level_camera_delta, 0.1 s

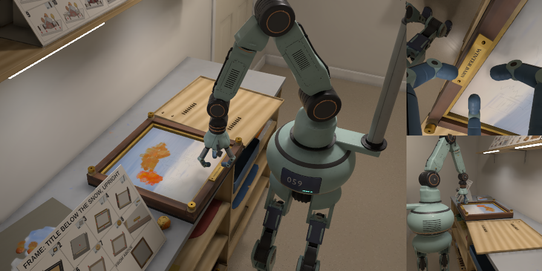R 57 1012 1228, -1 100 0, -90 -1 44, 46, tips 0 -31 133, 27 16 132, -27 15 133. Base. Camera 1110, 1 59 81, 100 -1 0

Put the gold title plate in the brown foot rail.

R501494502500500500501t500500500i500501499m500500499 B500500500
